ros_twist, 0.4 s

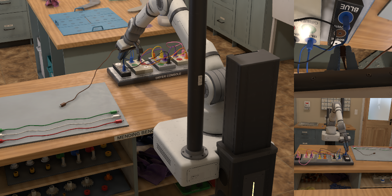R 833 114 118, 52 21 -83, -36 93 1, 11. Base. Camera -1238 728 937, 85 -30 -44, -35 -94 -2

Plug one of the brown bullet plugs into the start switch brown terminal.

twist: {linear: {x: 0.013, y: -0.005, z: -0.059}, angular: {x: 0.00, y: 0.00, z: 0.00}}
gripper: {position: 0.000}
cmd_vel: {linear: {x: 0.000, y: 0.000}, angular: {z: 0.000}}
